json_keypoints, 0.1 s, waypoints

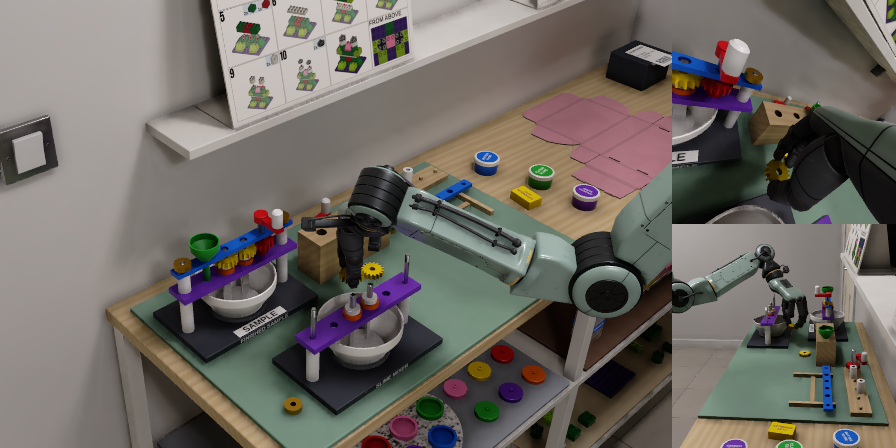R 649 91 96, 2 -2 -100, 53 -85 3, 29, tips 20 28 149, 31 77 150, 8 77 150, -13 50 70. Base. Camera 115 1134 1000, 39 -72 -57, -87 -49 3
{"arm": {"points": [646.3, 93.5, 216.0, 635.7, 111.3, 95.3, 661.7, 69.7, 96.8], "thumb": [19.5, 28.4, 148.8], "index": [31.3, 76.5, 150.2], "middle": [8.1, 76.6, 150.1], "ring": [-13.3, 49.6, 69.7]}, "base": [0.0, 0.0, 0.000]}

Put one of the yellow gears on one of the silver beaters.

{"arm": {"points": [637.0, 110.5, 256.0, 627.5, 120.9, 135.6, 650.2, 94.9, 136.5], "thumb": [20.3, 38.0, 147.1], "index": [29.9, 72.4, 148.9], "middle": [7.9, 72.5, 148.8], "ring": [-13.3, 50.4, 67.7]}, "base": [-0.1, 0.0, 0.000]}
